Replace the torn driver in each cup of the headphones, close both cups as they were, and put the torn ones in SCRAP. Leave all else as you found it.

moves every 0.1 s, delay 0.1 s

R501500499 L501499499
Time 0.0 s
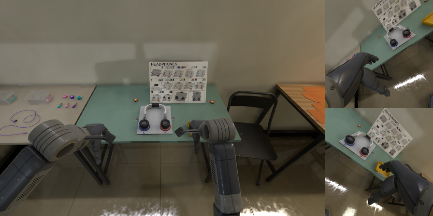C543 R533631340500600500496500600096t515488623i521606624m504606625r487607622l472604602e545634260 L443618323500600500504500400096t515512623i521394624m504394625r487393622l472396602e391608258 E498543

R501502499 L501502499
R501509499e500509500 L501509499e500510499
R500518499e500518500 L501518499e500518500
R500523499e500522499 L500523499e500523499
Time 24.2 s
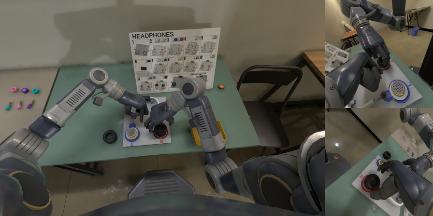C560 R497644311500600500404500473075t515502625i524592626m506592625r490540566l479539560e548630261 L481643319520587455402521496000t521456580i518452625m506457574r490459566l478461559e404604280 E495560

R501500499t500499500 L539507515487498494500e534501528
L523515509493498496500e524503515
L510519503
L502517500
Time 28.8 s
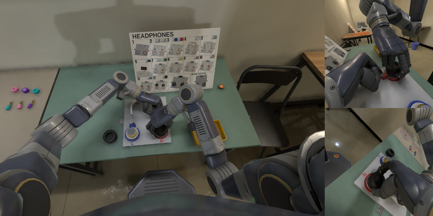C560 R497652311500600500404500473050t514515624i524579625m506580625r490540561l479540555e549631258 L493652325529578445405528490000t521456580i517451625m506457574r490459566l478461559e417606288 E495560

R500489500 Li497489502
Rr500501497l500501498 Li497489502
R501499500
Li497489502
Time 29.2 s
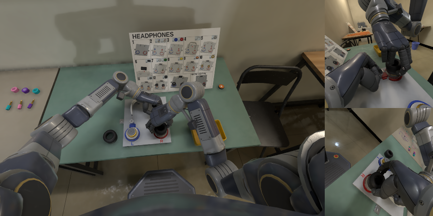C560 R497649311500600500404500473050t515515624i524580625m506580625r490541558l478541553e549631260 L493652325529578445405528490000t521456580i517450625m506457574r490459566l478461559e417606289 E495560

Rr500501498l500501498
Li497489502
hold
Rr499502499
hold
Li497488502
R502501500
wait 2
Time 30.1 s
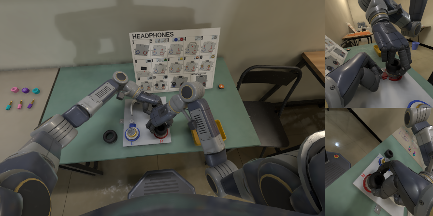C560 R497649311500600500404500473050t515515624i524580625m506580625r490543556l478542551e549631260 L493652325529578445405528490000t521456580i517450625m506457574r490459566l478461559e417606289 E495560

hold
R501491500
R503483500 L501512497
R515484502 L501504497
R528490504 L501494497i497489502
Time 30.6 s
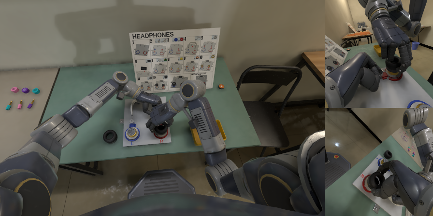C560 R498644311500600500404500473050t515515624i524580625m506580625r490543556l478542551e549630261 L493652325528579445404528490000t521456580i517449625m506457574r490459566l478461559e417606288 E495560

R532496505 L502487497
R529499506 L501483498i498496500e494493503
R526501507 L499483498i501506499
R525503509e512499507 L498484498500501500500i501508498
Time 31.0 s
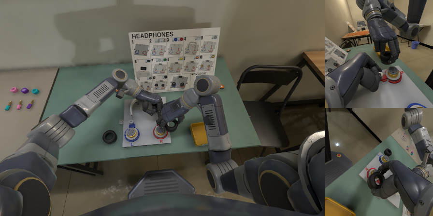C560 R511643313500600500404500473050t515515624i524580625m506580625r490543556l478542551e549630261 L493647323527579445404526490000t521456580i516445627m506457574r490459566l478461559e413604287 E495560

R523509518e515498513 L496485496504506500500
R521516527t504532492 L494485495509512500500
R513524521 L491488492516520500500
R505529508 L488492488521526500500
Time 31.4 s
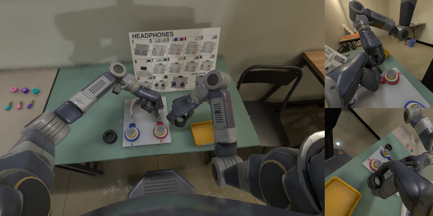C560 R520648322500600500404500473050t516515624i524580625m506579625r490543556l478542551e553629266 L490640322520584450404526505000t521456580i517451625m506457574r490459566l478461559e412601290 E495560

R500525500 L485495486523529501500e494485508
R499516498 L483496485524530501500e491485506
R500508499 L483498485524531500500e489487502
L483499486523531500500e489490500
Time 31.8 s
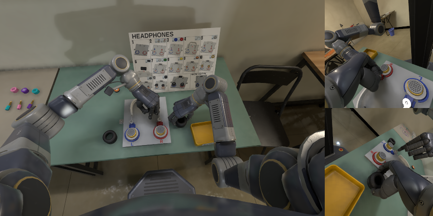C560 R521657323500600500404500473050t516514624i524580625m506579625r490543556l478542551e553630263 L483639318503598478417515553000t521456580i517452625m506457574r490459566l478461559e408595292 E495560

L483499488517533499500e495489504
L485501489509535499500e502489509
R500501499 L487501491504537500500e509487515
L488501492501538500500e510476521
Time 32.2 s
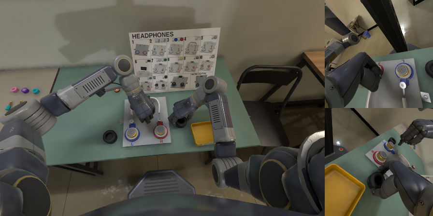C560 R521657323500600500404500473050t516515624i524580625m506579625r490543556l478542551e553630263 L476639314500600500454500589000t521456580i517452625m506457574r490459566l478461559e408590295 E495560

L488501492500539500500e510464524
L488502492500539500500e512461523
L488503492500539500500e514461521
L488502492500538500500e515468517
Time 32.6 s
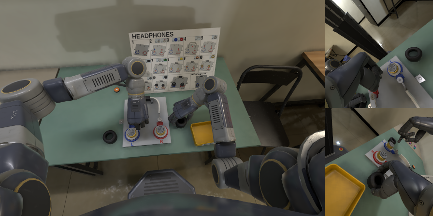C560 R521658323500600500404500473050t516515624i524580625m506579625r490543556l478542551e553630263 L471640310500600501512499599000t521456580i517452625m506457574r490459566l478461559e412574305 E495560

L488502493500536500500e514471513
L489502493499533500500e512479509
Rt501532492 L491501494499527500500e510487506
Rt501526494i499486498m500487497 L493501495500520500500
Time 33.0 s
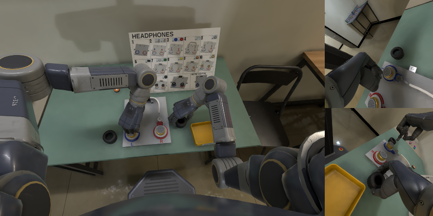C560 R521658323500600500404500473050t516515624i524580625m506579625r490543556l478542551e553630263 L466641308501600500560500580000t521456580i517452625m506457574r490459566l478461559e417564309 E495560

Rt500510499i500495500m500495499 L496501497501510500500
Rt500499500i500501500m500501500 L499500498500503501500
Rt501498500i500502500m500502500
Rt501498500i500503500m500503500
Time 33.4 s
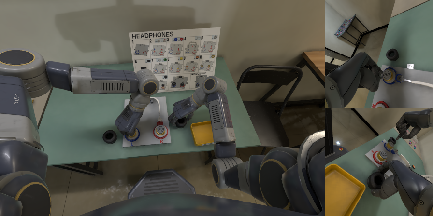C560 R521657323500600500404500473053t516512624i524581625m506581625r490543556l478542551e553630263 L464641307500600500570500571000t521456580i517452625m506457574r490459566l478461559e418564309 E495560

Rt500497500i500504500m500504500
Rt499489500i500510500m500510500r500499502l500499501
Rt499490500m500508500r500498506l501498505
Rt499494500i499505500r500498504l500499504
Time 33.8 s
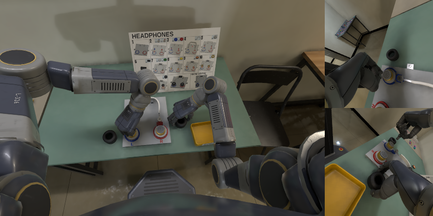C560 R521658323500600500404500473069t516505625i524589625m506588625r490542557l478541552e553630263 L464641307500600500570500571000t521456580i517452625m506457574r490459566l478461559e418564309 E495560

Rr500497504l500499503
Rr500499505l501498503
Rl501499503
Rr500501503
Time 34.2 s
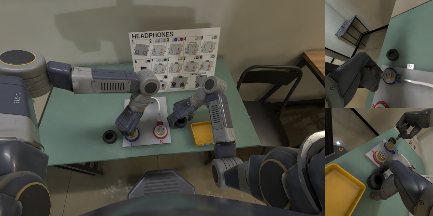C560 R521658323500600500404500473075t515502625i523592625m506591625r490540564l478539557e553630263 L464641307500600500570500571000t521456580i517452625m506457574r490459566l478461559e418564309 E495560

Rr500500502l500500502
Rt500501500r500500501
hold
Rl501501500
R500499499
R499499499
R499499499
hold
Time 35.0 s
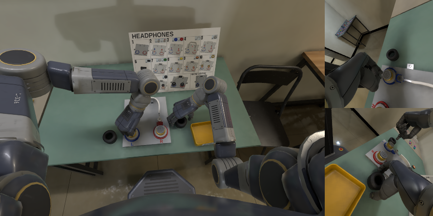C560 R520658323500600500404500473074t515502625i523592625m506591625r490540566l479539559e553630263 L464641307500600500570500571000t521456580i517452625m506457574r490459566l478461559e418564309 E495560

hold
Lt500500502i500498501
Lt499501516i499485504m500499510
Lt497517536i500470504m499490530
Lt495545540i502456501m499462546l501500500
Lt495550525i505462498m500447538
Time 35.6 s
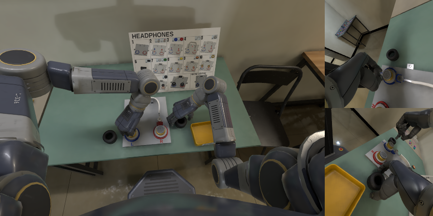C560 R520657323500600500404500473074t515502625i523592625m506591625r490540566l479539559e553630263 L464641307500600500570500571007t519464608i517432629m505452597r490459566l478461559e418564309 E495560

Lt497539506i505471496
Li505483496m502472502
Li503490497m501486499
hold
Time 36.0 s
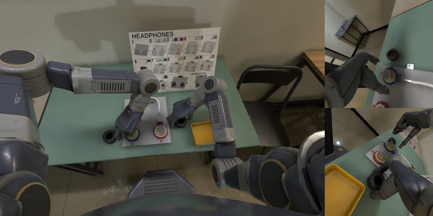C560 R520657323500600500404500473074t515502625i523592625m506591625r490540566l479539559e553630263 L464641307500600500570500571096t515511623i523397625m506398626r490459566l478462559e418564309 E495560

Lt500498501i501500500m500501500
R500492499 L500504499t500487501i500508500m500511500
R500481499i500499500m500499500 L500512499t500488501i500510500m500512500
R495474496500505500500t500508500i500490500m500491500 L500515499t500488500i500510499m500512500
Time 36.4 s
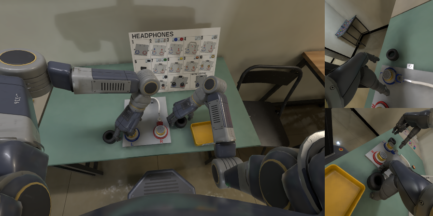C560 R520655323500600500404500473074t515502625i523592625m506591625r490540566l479539559e553630264 L464642307500600500570500571088t515505624i523403626m506402625r490459566l478462559e418565309 E495560

R488472493500514500500t500503500i500498500m500498500 L500514499i500510500m500512500
R481479489500525500500t501514499i500494500m500494499r500500498l500500499 L499510499t500495499i500512500m500512500
R475491485500535500500t500504500i500495500m500495500r500500501l500500501 Lt500490500i500505500m500505500
R472498483500540500500t500504500i500495500r500500501l500500501 L500500499t500495500i500504500m500505500
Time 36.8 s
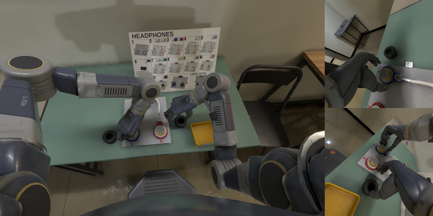C560 R514646320500600500400500501057t516512624i523585625m506584625r490540565l479539559e552631255 L464648307500600500570500571063t515494624i523417626m506417625r490459566l478462559e418568309 E495560

R470500483500541500500t500505500r500500501 Lt500497500i500502500
R471501484500540500500t501518498i500493500m500493499r500500497l500500498 Lt500501500i500501500m500501500
R473501485500537500500t500505500i500496500m500497500r500500499l500500499 Lt500491499i500504499m500504499r500500499l501499499
R480502488501528500500t499494500i500501500m500501500l500500501 Lt500497500i500501500m500501500r500501500l501499500
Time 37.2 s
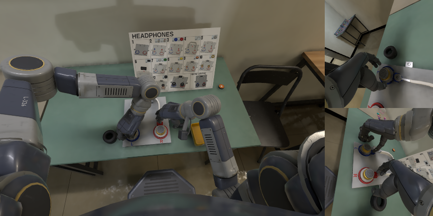C560 R502646313500600499418501557039t516523624i523578625m506577625r490540565l479539559e553630238 L464648307500600500570500571056t515490625i523419625m506419625r490459566l478461559e419568309 E495560

R488505492501518500500r500500501l500500501 Lt500491499i500505499m500505499r500500499
R494506496500509501500r500500501 Lt500502500i500499500m500498500r500500501l500500501
R498503498500503501500
Lm500497501
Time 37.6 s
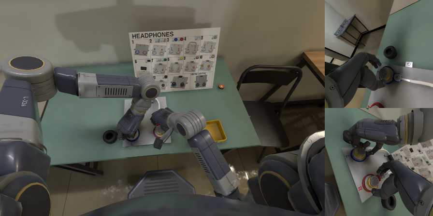C560 R497648310500600500434500575051t515514624i523581625m506580625r490540566l478539560e555629234 L464648307500600500570500571047t515484624i523422625m506421625r490460566l479461559e419568309 E495560

hold
hold
R500505499 L500505499
R500511499 L500510499
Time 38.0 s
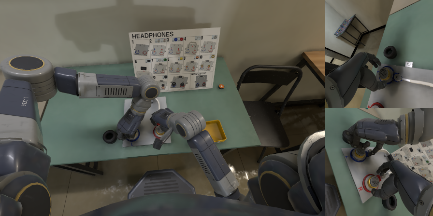C560 R497648310500600500434500575052t515514624i523581625m506580625r490540566l478539560e555629234 L464649307500600500570500571052t515487624i523420625m506419625r490460567l479461560e419568309 E495560

R500513499 L500512499
R500510499t500505500i500496500m500496500 L499510499t500495500i500504500m500504500
R500506499t500506500i500495500m500495500 L499506498t500494500i500505500m500505500
Ri500495500 Lm500505500
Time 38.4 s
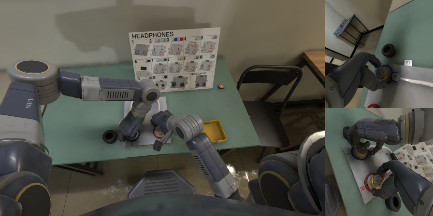C560 R497653310500600500434500575045t515517624i523577625m506577625r490540566l478539560e555629231 L464653307500600500570500571045t515483624i523423625m506423625r490460567l479461560e419571309 E495560

Rt500504500i500495500m500496500 Lt500496500i500504500m500505500
Rt500504500i500495500m500496500 Lt500501500i500504500m500505500
Ri500495500m501496500 Li500504500m500505500
Ri500498500m500499500 Li500499500m500505500
